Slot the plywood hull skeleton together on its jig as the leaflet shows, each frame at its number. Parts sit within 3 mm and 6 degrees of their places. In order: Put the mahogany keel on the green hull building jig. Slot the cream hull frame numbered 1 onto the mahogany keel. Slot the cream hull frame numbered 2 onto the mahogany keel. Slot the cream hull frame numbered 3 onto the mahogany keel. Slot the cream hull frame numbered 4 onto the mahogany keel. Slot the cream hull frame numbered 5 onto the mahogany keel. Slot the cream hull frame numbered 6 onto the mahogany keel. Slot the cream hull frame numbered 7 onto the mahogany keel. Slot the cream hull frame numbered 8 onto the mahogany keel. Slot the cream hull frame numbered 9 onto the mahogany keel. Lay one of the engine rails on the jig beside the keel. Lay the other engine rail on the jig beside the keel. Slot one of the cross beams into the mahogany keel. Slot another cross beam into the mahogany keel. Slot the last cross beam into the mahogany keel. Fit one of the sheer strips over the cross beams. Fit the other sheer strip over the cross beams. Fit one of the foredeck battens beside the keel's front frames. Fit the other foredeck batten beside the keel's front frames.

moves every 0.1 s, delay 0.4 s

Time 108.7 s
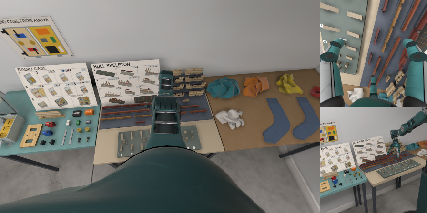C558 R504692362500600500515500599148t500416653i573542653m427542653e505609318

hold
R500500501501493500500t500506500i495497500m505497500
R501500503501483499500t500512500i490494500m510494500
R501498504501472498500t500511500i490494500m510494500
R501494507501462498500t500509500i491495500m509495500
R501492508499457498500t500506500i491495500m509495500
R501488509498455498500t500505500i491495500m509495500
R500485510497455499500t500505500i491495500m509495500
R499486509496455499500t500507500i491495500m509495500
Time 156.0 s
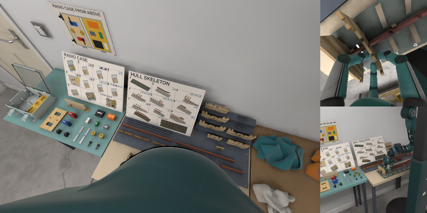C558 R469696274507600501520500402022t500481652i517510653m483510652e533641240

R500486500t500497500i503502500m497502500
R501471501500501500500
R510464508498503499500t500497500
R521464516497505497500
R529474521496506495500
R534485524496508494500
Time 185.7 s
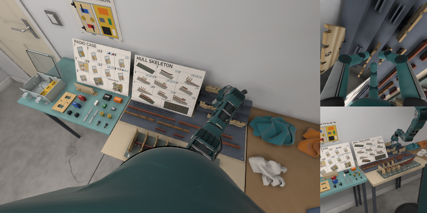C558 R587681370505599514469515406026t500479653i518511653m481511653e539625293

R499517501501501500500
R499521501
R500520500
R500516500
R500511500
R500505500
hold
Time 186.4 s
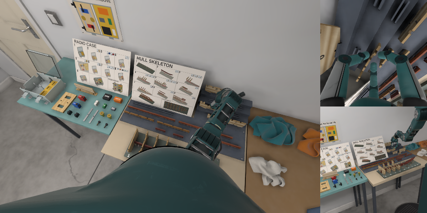C558 R587689370505599515468516407026t500479653i518511653m481511653e539624293

R500500500
hold
Rt500503500i497499500m502499500
Rt500505500i496497500m504497500
Rt500505500
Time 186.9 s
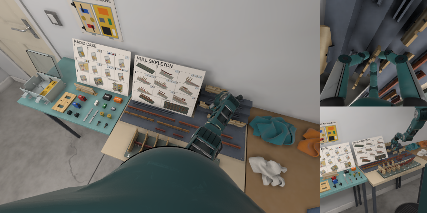C558 R587693370505599515468516407026t500479653i518511653m481511653e539624294

Rt500505500i495497500m505497500
Rt500505500i495497500m505497500
Rt500505500i495497500m505497500
Rt500501500i495497500m505497500
Ri500500499m506497499
Rt500506497i495497497m505497497
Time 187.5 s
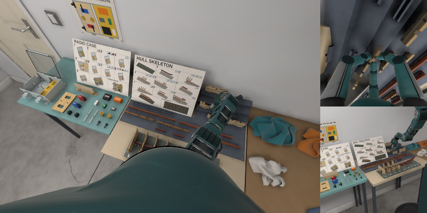C558 R587693370505599515468516407013t500486653i513507653m487508653e539624294

Rt500514493i488493492m511493492
Rt500519490i480488487m519489486
Rt500520489i481489487m519489486
Ri483490488
Rm517490488
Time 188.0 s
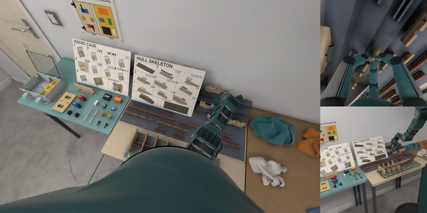C558 R587693370505599515468516407005t500486653i508505651m492505652e539624294

Rm516490488
hold
hold
R500496501
R500492501
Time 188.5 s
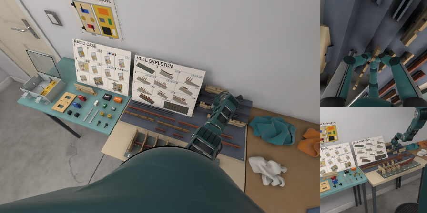C558 R587693370505599515468516407002t500486653i506503650m493504651e539624294

R500490501i485490489m516489489
R500490501i485490489m515489489
Ri485490489m515489489
R500499500i485490489m515489489
Ri485490489m515489489
Rt500521489i485490489m515489489
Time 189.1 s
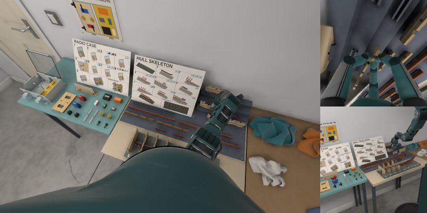C558 R587689370505599515468516407002t500486653i506503650m494504651e539624293

R500499499i485489489m514489489
R500495499i485489489m514489489e500495500
R500488500t500521488i485489489m514488489e500487500
R500479500i486489489m514488489e500481500
R499474500i486489489m514488489e500479500
R500473500i486489489m514488489e500478500
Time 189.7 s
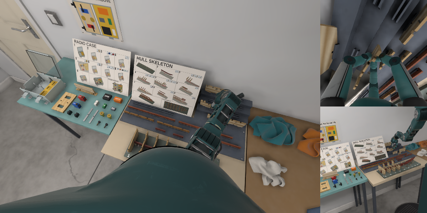C558 R587688370505599515468516407002t500487653i506503650m494504651e539624293

R500477500i486489489m514488489e500479500
R500479500i486489489m513488489e500480500
R500482500i486489489m513488489e500480500
R500488500i486489489m513488489e501480501
Ri486489489m513487489
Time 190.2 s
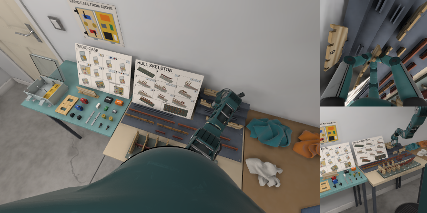C558 R587687370505599515468516407002t500487653i506503650m494504651e539624293

Ri486488489m513487489
Ri486488490m513487490
Ri486488490m513487490
Ri487488490m513487490
R497498497499498500500i487488489m512487489
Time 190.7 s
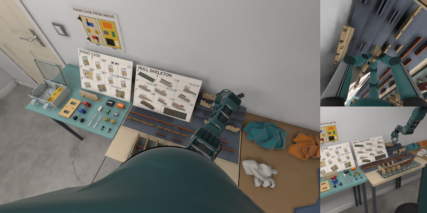C558 R587689370505599515468516407002t500487653i506503650m494504651e539624293

R491493492499494499500i487488489m512487489
R481490482499487499500i487488489m512487489
R468493469497477499500i487488490m512487490
R459499460496470498500i487488490m512487490
R455503456496468499500i487488490m512487490
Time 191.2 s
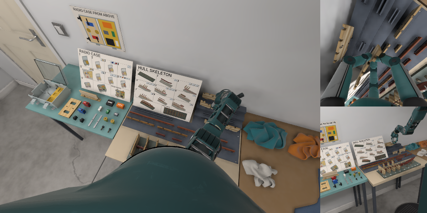C558 R585687369505599515472515405002t500487653i506503651m494504651e537626291

R454506455496467500500i487488490m512487490
R454509456496466500500t500522487i488488490m512487490
R454511456497466500500i488488490m511486490
R454512456497467500500i488488490m511486490
R454513456497467501500i488488490m511486490
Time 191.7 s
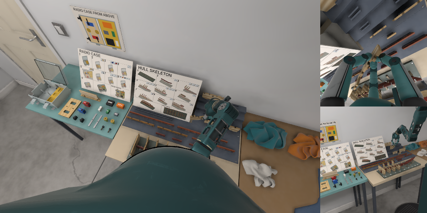C558 R565687348502599511522510403002t500487653i506503651m494504651e526639274

R454515457497467501500i488488490m511486490
R456517458497468502500i488488490m511486490
R458519460498469502500i488488490m511486490
R465520466498474502500i488488490m511486490
R476519477498483501500i488488490m511486490
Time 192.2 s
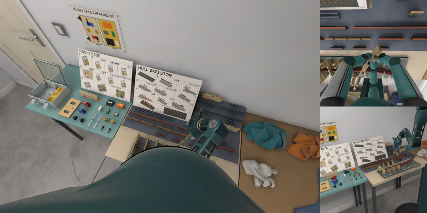C558 R538694322498600506578505438002t500487653i506503651m494504651e513645259

R487515487499490501500i489488490m510486490
Ri489488491m510486491
R499501499i489488491m510486491
Ri489488491m510486491
R500500500i489488491m510486491
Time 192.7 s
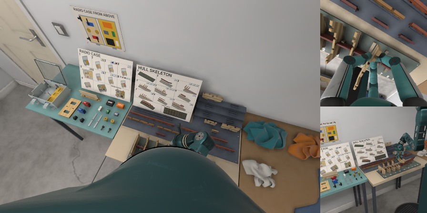C558 R525703309495600502595505468002t500487653i506503651m494504651e505647249

Ri489488491m510486491
Ri489488491m510486491
Ri489488491m510486491
Ri489488491m510486491
Ri490488491m509486491
Rt499523486i490488491m509486491
Ri490488491m509486491
Ri490488491m509486491
R500502500i490488491m509486491
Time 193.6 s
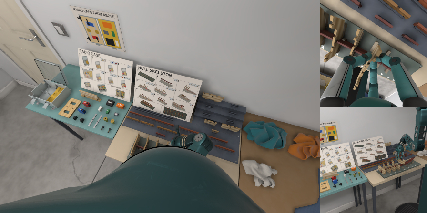C558 R525703308494600502595506468002t500487653i506503651m494504651e505647249

R500506501499501500500i490488491m509486491
R501511501499502499500i490488492m509486492
R501515500i490488492m509486492
R500516499i490488492m509486492
R500513500i490488491m509486491
R500511500t499523486i490488491m509486491
R500510500t499523486i491488491m509486491
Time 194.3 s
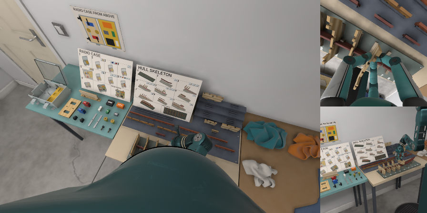C558 R525707309495600501594505467002t500487653i506503651m494504651e505647249

R500509500500501500500t499523486i491488492m509486492
R501506500500502500500t499523486i491487492m509486491
R501504500500502500500t499523486i491487492m509486491
Rt499523486i491487492m509486492
Rt499523486i491487492m509486492
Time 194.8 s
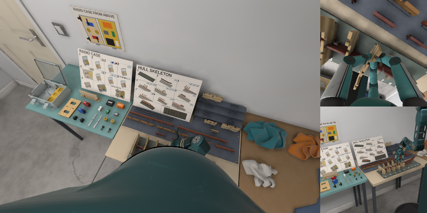C558 R525713308495600501594505467002t500487653i506504650m494504651e505647250

Rt499523486i491487492m509486492
Rt499523486i491487492m509486492
Rt500513493i495493496m506493496
Rt500501500i499499500m501499500
Rt500499500i501500500m499500500
Rt500499500i502501500m499501500
Rt500499499m498501499
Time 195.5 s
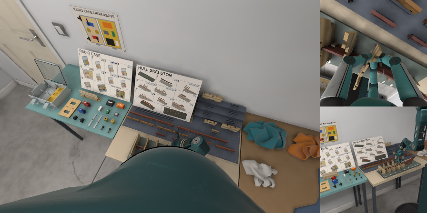C558 R525715309495600501593505465002t500487653i506504650m493504651e505647250

Rt500498499i502501499m498501499
Rt500496499i507504500m493504500
Ri507504501m493504501
Rt500499500i506503502
Rt500501500m497501501
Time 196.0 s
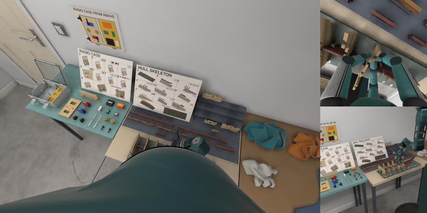C558 R525715308495600501593505465007t500484653i508505651m492505651e505647249

hold
hold
R500490500t500498500i503502501m497502501
R500480500t500497500
R499473499i503502500
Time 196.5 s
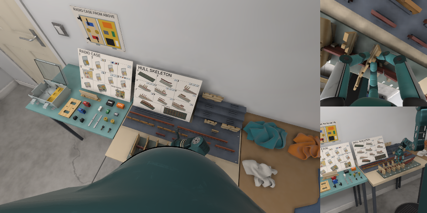C558 R525715309495600501593505465019t500481652i515509652m485509652e505647250

R499471499
R500475500
R500483500
R500492501
hold
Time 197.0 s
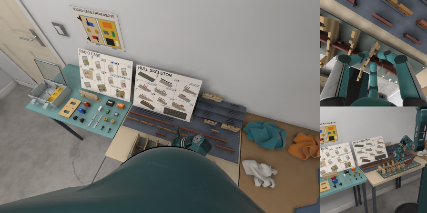C558 R525703308496600502593505465026t500479652i518511652m482511653e504647248

R500500500
hold
B501500500
B509500500
B523500500
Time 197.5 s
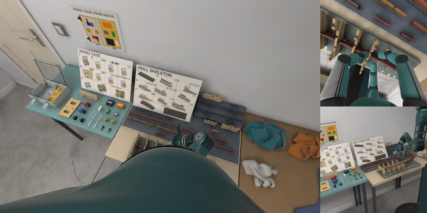C558 R525700308495600501593505465026t500479652i519511652m482511653e505647249

B539500500
B550500500
B554500500
B551500500
B544500500
B530500500
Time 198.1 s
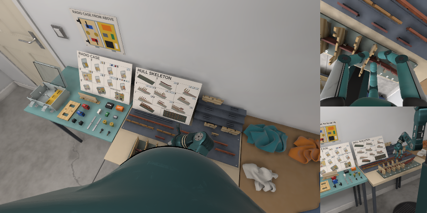C557 R525699310496600502593505465026t500479652i519511652m482511653e505647254

B514500500
hold
hold
hold
hold
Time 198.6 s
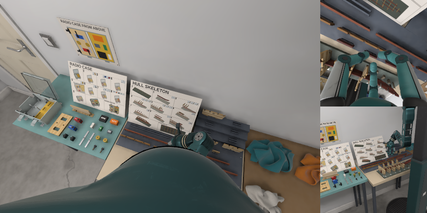C558 R525700308495600501593505464026t500479652i519511652m482511653e504647247

hold
hold
hold
hold
hold
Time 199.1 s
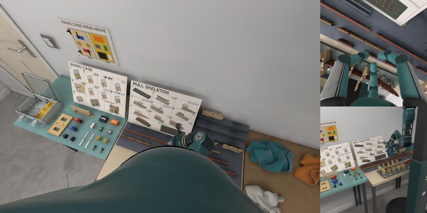C558 R525700309495600501593505465026t500479652i519511652m482511653e505647249

R505496506505492496500
R512492513510483491500
R518492520514475486500
R522494523516469482500
R524496525515465479500
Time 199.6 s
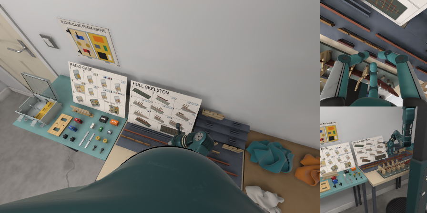C558 R526699310497600504595504469026t500479652i519511652m482511653e505647249

R524496526511464477500
R525496526507464476500
R525495526503463475500
R525494526499463475500
R524493525495463476500
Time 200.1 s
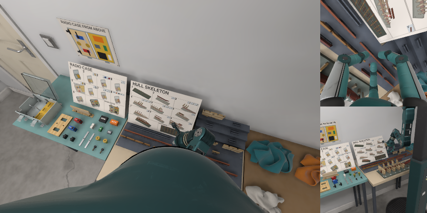C558 R537696321517593532596477516026t500479652i519511652m482511653e507647253

R524493523492463477500
R524492522489463478500
R523492522486463479500
R522492522485463481500
R522492521484463483500
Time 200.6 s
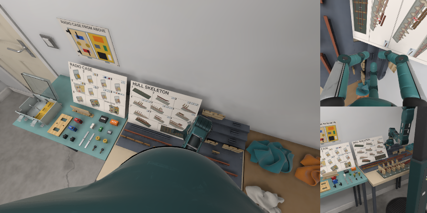C558 R550693335528583548546444569026t500479652i519511652m482511653e512645263

R522492520483462484500
R521493519483462485500
R521493518483461487500
R520494518483461489500
R520495518483460490500
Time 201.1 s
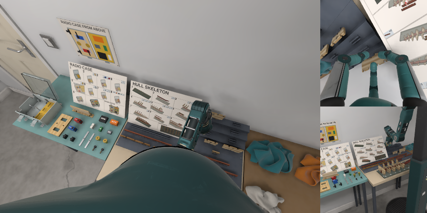C558 R564688348523587544463466587026t500479652i519511652m482511653e517640278

R520496518484459492500
R520497517485459494500
R519499516487460495500
R517502515489463497500
R513505511492472499500
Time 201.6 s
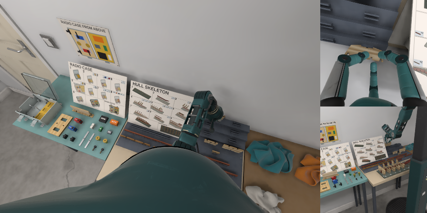C558 R573686357515594530412498548026t500479652i519511652m482511653e523634289

R508507507495482500500
R503505503498491500500
hold
hold
hold
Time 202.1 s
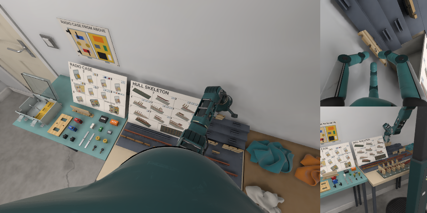C558 R582686364506599515401508486026t500479652i519511652m482511653e530627295

hold
hold
hold
R500508500
R499515500
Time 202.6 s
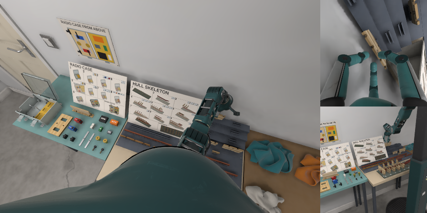C558 R582687364505599515402508481026t500479652i519511652m482511653e530627295

R499515500
R500511500
R500506500
hold
hold
Rt500503500i498499500m503498500
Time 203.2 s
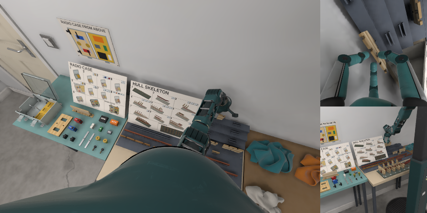C558 R582693365505599515402508481026t500479652i519511652m482511653e530627296

Rt500505500i496498500m505497500
Rt500505500
Rt500505500i496498500m505497500
Rt500505500i496498500m505497500
Rt500505500i496498500m505497500
Rt500505500i496498500m505497500
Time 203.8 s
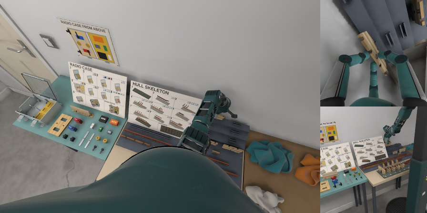C558 R582694364505599515402508481020t500482652i516510652m485509653e530627296

Rt500505500i500500499m505497500
Rt500505499i500500499m506497499
Rt500506500
Rt500503498i494496497m506497496
Rt500508495i487492494m512493492
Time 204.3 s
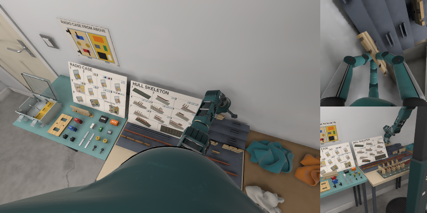C558 R582694364505599515402508481008t500489653i513508653m491505653e530627296

Rt500512491i481489489m518490487
Rt500513492i481489489m518490487
hold
hold
hold
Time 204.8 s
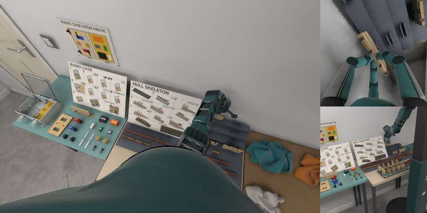C558 R582694364505599515402508481003t500492652i513507652m494503653e530627296

hold
hold
R501499501
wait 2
R500500500
R500499500
R500493500
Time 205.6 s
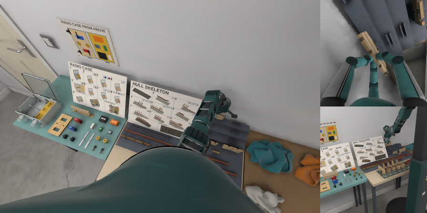C558 R582693365505599515402508481002t500493651i512507652m494503652e531626296

R499487499501501500500
R496487495502508500500
R491491489504518500500
R485496481506529500500
R481500475509537501500
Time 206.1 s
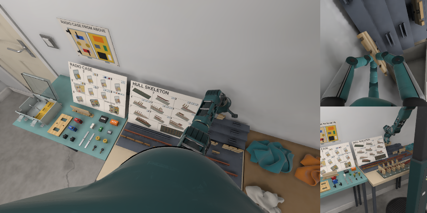C558 R582691365505599515402508481002t500493651i512507652m494503652e530627295

R479503473512541502500
R479505472513542503500
R478507471514541505500
R478507470516541507500
R478507470517540508500
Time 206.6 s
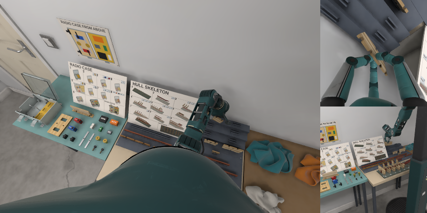C558 R576688356513596523404506529002t500493651i512507652m494503652e522635287

R478507469517539510500
R477507469518538512500
R477507468518538513500
R478507468518538515500
R479506467517538517500
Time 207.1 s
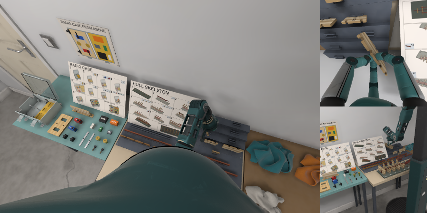C558 R563692339526589538457476587002t500493651i512507652m494503652e514642272

R479505467516537518500
R479505467515536519500
R480504467513537521500
R481503467510537522500
R482501467508537522500
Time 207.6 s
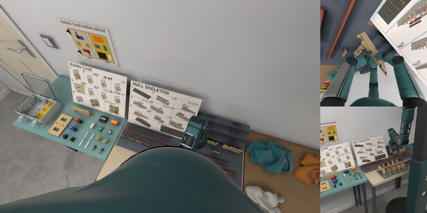C558 R553694323532584545524447582002t500493651i512507652m494503652e506647252

R483501467506537522500
R483500468504538522500
R484498468502538521500
R485497468500539520500
R485496468499539519500
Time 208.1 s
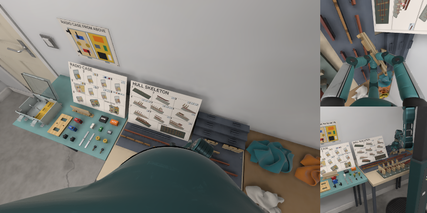C558 R542696303528588538589461525002t500493651i512507652m494503652e495646239

R486496468498540518500
R488496467496541516500
R489496466495541514500
R491498467494541512500
R493502468493540509500
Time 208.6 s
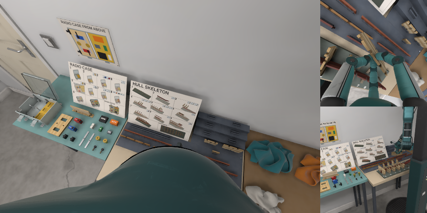C558 R534695287517596524592493463002t500493651i512507652m494503652e480643237

R495505470492537506500
R497510477494527503500
R499513485496517501500
R500509492497508500500
hold
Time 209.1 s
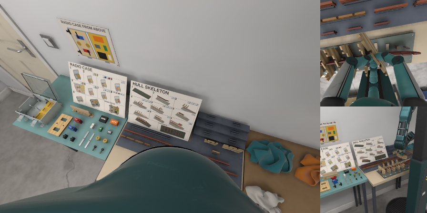C558 R529694269506600505541502409002t500493651i512507652m494503652e466638246

R500500499500500500500
hold
hold
hold
hold
